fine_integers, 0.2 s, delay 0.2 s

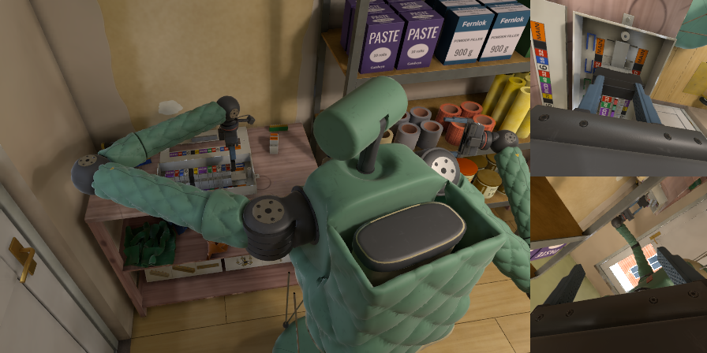R 282 -517 272, 50 86 5, -31 23 -92, 110. L 636 164 151, 0 -1 -100, -97 24 0, 43. Base. Camera -461 454 1139, 66 -26 -71, -38 -92 -2
28159,-51690,27201,-13635,6720,-1073,11000,63590,16366,15135,19351,-24717,120,4332,0,0,0

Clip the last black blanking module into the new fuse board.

28170,-51725,27181,-13647,6728,-1073,11000,63575,16352,12781,19352,-24717,115,3238,3,-3,1
